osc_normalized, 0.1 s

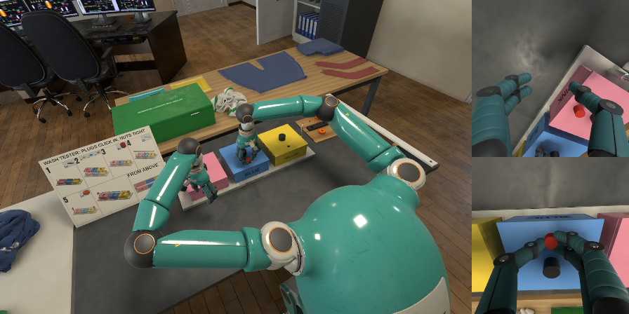R 511 92 111, 0 1 -100, 1 100 1, 10, tips 0 -15 145, 12 13 146, -12 10 146. L 425 330 126, 0 0 -100, 91 42 0, 59, tips 0 38 146, 12 -37 147, -12 -38 147. Base. Camera -131 398 850, 66 -25 -71, -44 -89 -9

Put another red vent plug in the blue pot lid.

[0.000, 0.000, -0.015, 0.000, 0.000, 0.000, 1.00, 0.000, 0.000, 0.000, 0.000, 0.000, 0.000, 0.000, 0.000, 0.000, 0.000, 0.000, 0.000, 0.000, 0.000, 0.000, 0.06, 0.000, 0.000, 0.000, 0.000, 0.000, 0.000, 0.000, 0.000, 0.000, 0.000, 0.000, 0.000]
